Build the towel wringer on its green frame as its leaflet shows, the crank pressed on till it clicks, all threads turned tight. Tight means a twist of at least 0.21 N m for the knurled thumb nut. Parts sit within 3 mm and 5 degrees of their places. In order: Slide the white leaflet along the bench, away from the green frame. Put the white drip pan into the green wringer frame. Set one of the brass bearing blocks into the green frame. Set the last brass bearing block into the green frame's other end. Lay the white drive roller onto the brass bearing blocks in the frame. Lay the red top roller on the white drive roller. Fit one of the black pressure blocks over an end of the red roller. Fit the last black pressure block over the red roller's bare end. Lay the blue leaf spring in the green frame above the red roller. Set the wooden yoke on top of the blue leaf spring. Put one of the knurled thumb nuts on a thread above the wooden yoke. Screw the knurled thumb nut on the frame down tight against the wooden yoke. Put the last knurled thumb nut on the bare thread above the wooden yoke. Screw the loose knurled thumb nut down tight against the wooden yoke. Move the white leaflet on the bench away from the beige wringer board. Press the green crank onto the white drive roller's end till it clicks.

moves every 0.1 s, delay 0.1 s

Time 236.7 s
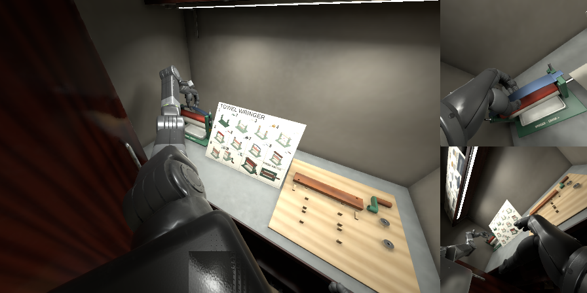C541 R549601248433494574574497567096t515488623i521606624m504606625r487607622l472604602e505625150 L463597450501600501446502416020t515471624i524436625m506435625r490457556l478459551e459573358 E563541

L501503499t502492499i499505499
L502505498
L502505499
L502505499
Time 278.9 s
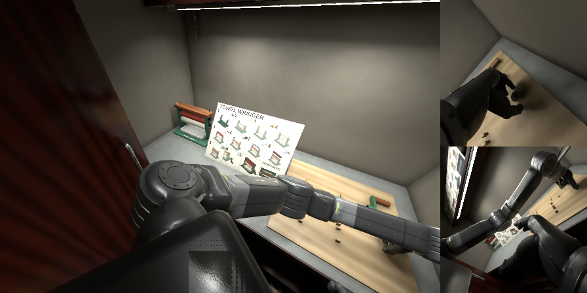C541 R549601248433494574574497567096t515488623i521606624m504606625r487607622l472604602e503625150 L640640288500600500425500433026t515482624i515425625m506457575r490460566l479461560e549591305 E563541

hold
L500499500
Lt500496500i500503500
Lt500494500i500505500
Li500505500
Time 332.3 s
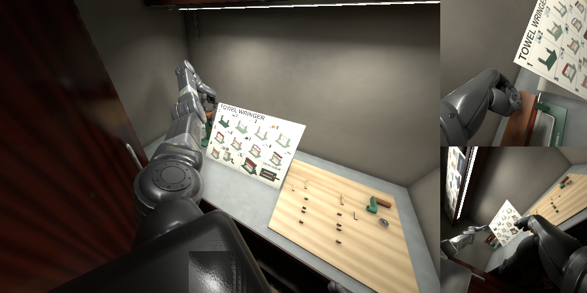C541 R549601248433494574574497567096t515488623i521606624m504606625r487607622l472604602e504624150 L488594439501600501403502477012t517473624i515436625m507455563r490457556l478459551e476561363 E563541

Lt500501500i500499500
L501499499t500501500i499499500
Lt500501500i500498500
Lt500502500i500497500
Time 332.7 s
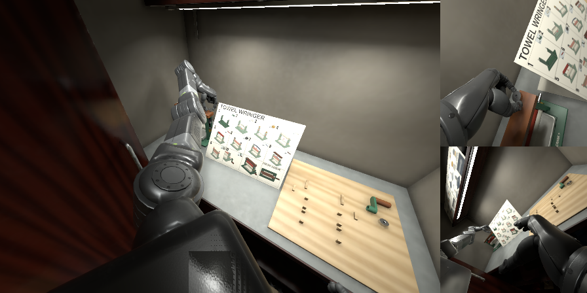C541 R549601248433494574574497567096t515488623i521606624m504606625r487607622l472604602e504624150 L488594439501600501403502477015t517475624i515435625m507455563r490457556l478459551e476561363 E563541

Lt500502500i500497500
hold
L502499498500498500500t499500500i500498500m500501504r500502504l500500502
L502499499499488500500t498500500i500498500m500501506r500501503l500501503
L502499499499477500500m500500506r500502507l501502506
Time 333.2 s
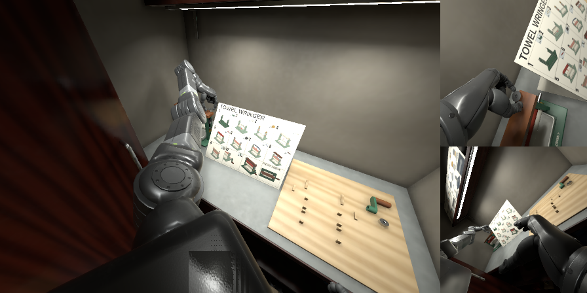C541 R549601248433494574574497567096t515488623i521606624m504606625r487607622l472604602e504624149 L488594439501600501403502475018t517477624i515431625m507456565r490458558l478459552e477564363 E563541

L501500499499470500500t499501500m500500506r500500504
L501500498500465500500m500500502r500500504l500500503
L501500499499456501500m500500502r500500502l500500502
L501499499499449501500m500500502r500500502l500500502e532534485
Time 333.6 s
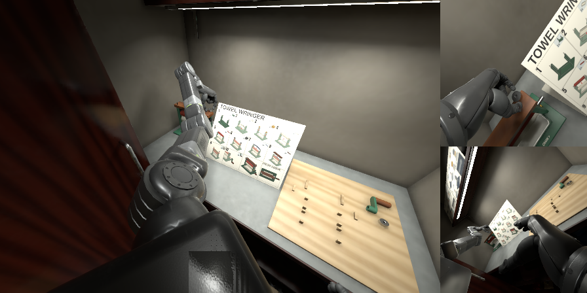C541 R549601248433494574574497567096t515488623i521606624m504606625r487607622l472604602e504624149 L488594439501600501423502437019t515477624i515429625m507456570r490458563l478460557e485581359 E563541

L502499499499445500500
L502499499500445500500m500500502r500501501
L502499500500444501500m500500502r500501501
L502498501499444501500
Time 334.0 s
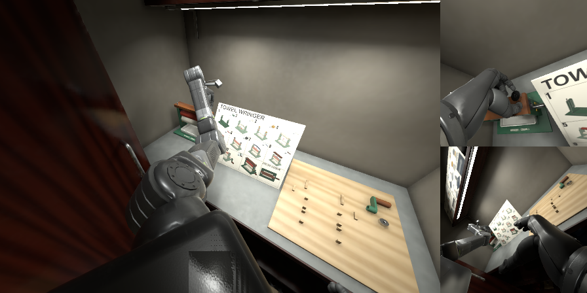C541 R549601248433494574574497567096t515488623i521606624m504606625r487607622l472604602e504624150 L487594439502600500486501401019t515477624i515429625m507456573r490459565l478460559e497590353 E563541

L502498501499444501500
L502498500499445501500r500500501
L502498500499444501500
L502498500500446501500
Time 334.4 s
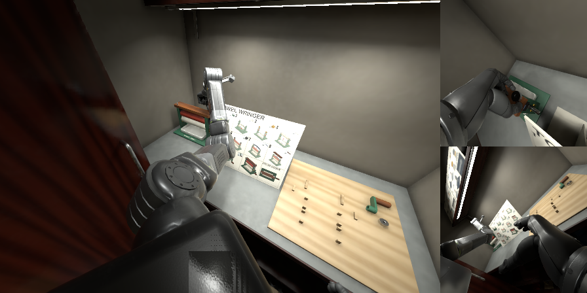C541 R549601248433494574574497567096t515488623i521606624m504606625r487607622l472604602e504624150 L487594439502600500558499419019t515477624i515429625m507456574r490460566l479460559e505586353 E563541

L502498500500448501500
L501498499500455501500
L500497499500472501500
L500498499
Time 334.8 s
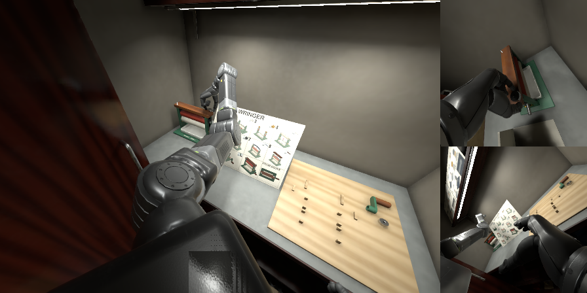C541 R549601248433494574574497567096t515488623i521606624m504606625r487607622l472604602e504624150 L487594439501600501596499472019t515477624i515429625m507456574r490460566l479460559e506571357 E563541

L500499499500498500500
L501499499
hold
hold
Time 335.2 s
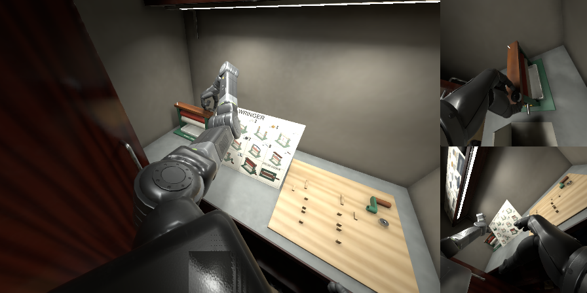C541 R549601248433494574574497567096t515488623i521606624m504606625r487607622l472604602e504624150 L487594439501600501597500477019t515477624i515429625m507456574r490460566l479460559e506571358 E563541

Lt500496500i500504500
hold
Li500504500
Lt500497500i500505500
Lt500501500
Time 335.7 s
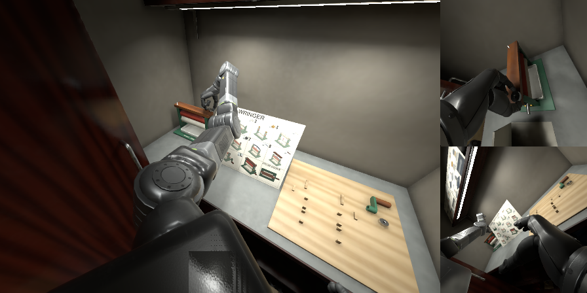C541 R549601248433494574574497567096t515488623i521606624m504606625r487607622l472604602e504624150 L487594439501600501597500476014t516474624i515434626m507456574r490460566l479460559e506571358 E563541

Lt499500500i500501500
Lt500494499i501506498m500500499r500500499
Lt501488497i502511496m500500497r500500497l500500498
Lt501486497i502513496l501500497
Lm500500497r500500497
L501498499500511500500t501487497i502513497m500500497r500500497l501499498
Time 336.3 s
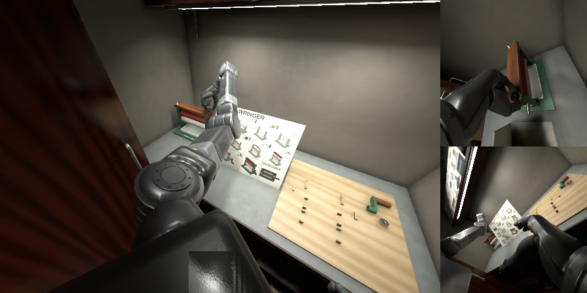C541 R549601248433494574574497567096t515488623i521606624m504606625r487607622l472604602e504624149 L487594439501600501597500476012t515473624i516436625m507456571r490460563l479460557e506571357 E563541

L501498499500529500500m500500497r500500497l500500498
L501499499500544500500m500500497r500500497l500500498
L501499499500552500500
L501499499501554500500i501513496m500500497r500499497l500499498
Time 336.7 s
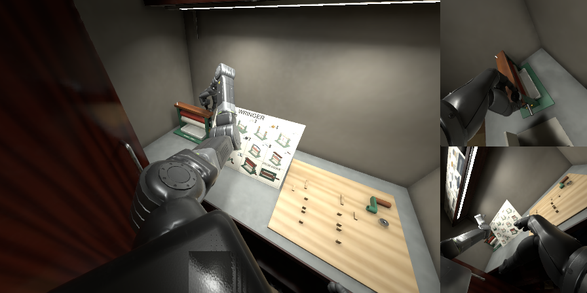C541 R549601248433494574574497567096t515488623i521606624m504606625r487607622l472604602e504624150 L488594439501600500573499432012t516473624i516436625m507456567r490460560l479460554e506584353 E563541

L501499499501556501500
L501499499501556501500m500500497r500499498l500499498
L500499499500556501500
L501499499500556500500m500499498r499499498l500499498
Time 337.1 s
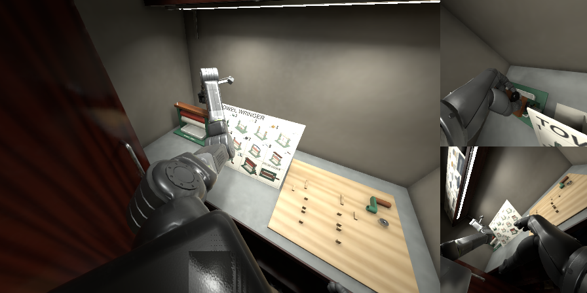C541 R549601248433494574574497567096t515488623i521606624m504606625r487607622l472604602e504624150 L488594439500600500506500400012t517473624i515436625m507456564r490459557l478459552e500590353 E563541

L501499500500556500500
L501499500501556500500
L500499500501556500500
L500499499500552499500t498486496r500499500
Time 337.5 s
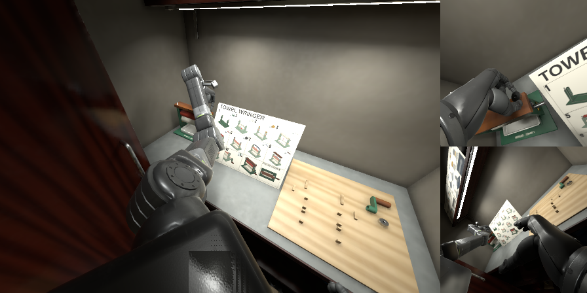C541 R549601248433494574574497567096t515488623i521606624m504606625r487607622l472604602e504624150 L488594439500600501435501424012t518473624i515436625m507455563r490458556l478458551e488583358 E563541

L501499500500542499500
L501499500500533500500
L501498500500529500500t496487496
L501499499500523500500
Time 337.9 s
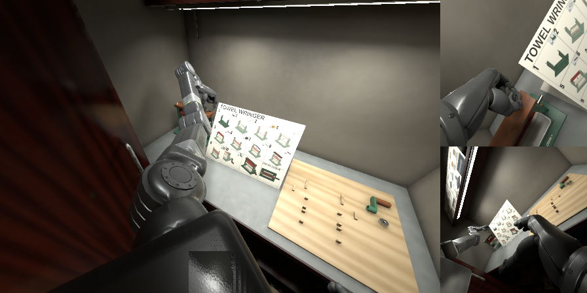C541 R549601248433494574574497567096t515488623i521606624m504606625r487607622l472604602e504624150 L488594439500600501406501465012t518473624i515436625m507455563r490457556l478458551e478568362 E563541

L500499499500513500500
hold
L500499499499501500500
hold
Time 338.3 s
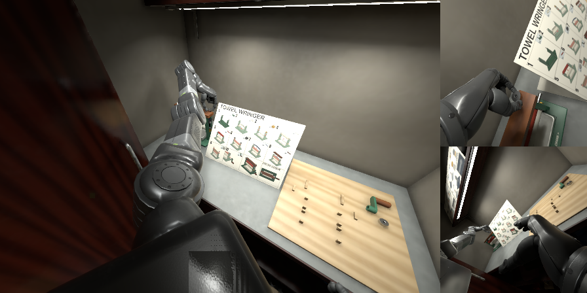C541 R549601248433494574574497567096t515488623i521606624m504606625r487607622l472604602e504624150 L488594439501600501403501477012t518473624i515436625m507455563r490457556l478458551e475561363 E563541

hold
L501499499500500500500
hold
Lt495487496
